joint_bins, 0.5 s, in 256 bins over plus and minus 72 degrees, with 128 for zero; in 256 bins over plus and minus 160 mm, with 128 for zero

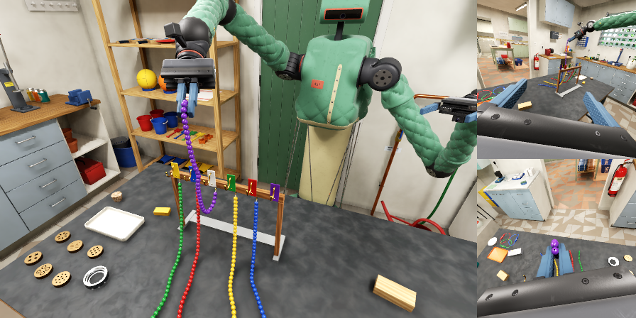R joints 125 16 -135 65 -43 25 -2, 1109 -49 494, 68 42 -60, 52 -85 0, 10. L joints -5 38 44 141 -92 62 -19, 530 453 393, 84 -53 -7, -54 -83 -12, 110. Torso joints 716. Camera 1451 301 656, -72 -47 -51, -54 84 -2

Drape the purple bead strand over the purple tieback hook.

131 107 121 127 82 132 207 0 128 128 128 128 128 128 128 255 129
